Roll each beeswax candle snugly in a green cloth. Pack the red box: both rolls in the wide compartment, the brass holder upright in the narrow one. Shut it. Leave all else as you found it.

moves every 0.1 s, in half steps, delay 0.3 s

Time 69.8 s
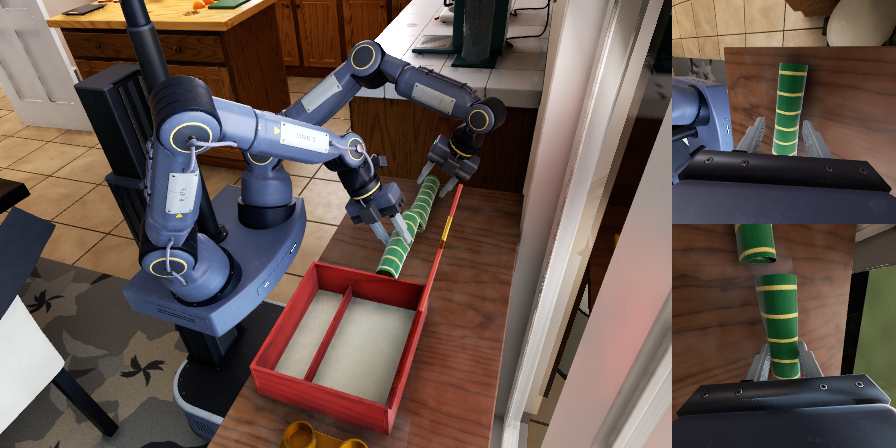C538 R518662436544588483582453467037e434572410 L542666491457588517582547468053e508600530

R482460403 L491472595489500472500
R480482394 L489472597489500472500
R481500389 L491472595489500474500
R479510392 L491474587492500475500
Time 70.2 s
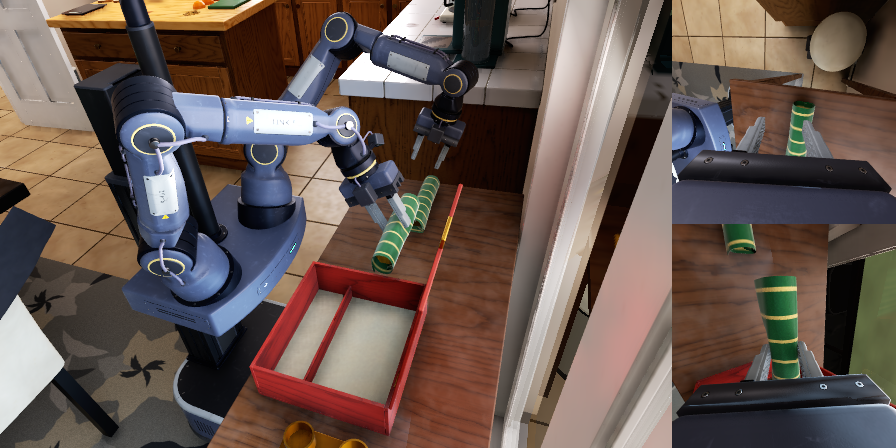C538 R515644423544588483582453467037e420569403 L541658513477597509590525464053e487584549

R478516388 L493478570493500479500
R479516390 L494484549495500487500
R482514393 L496494526498500492500
R484516403
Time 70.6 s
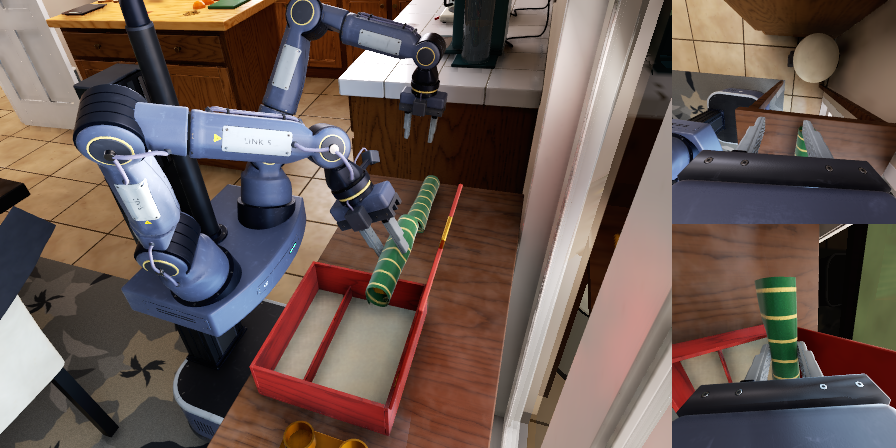C538 R511644400544588483582453467037e411569397 L539652533496600502593505463053e467575554

R487524431500498500500 L498500500500500500500
R491532465
R495524489
hold
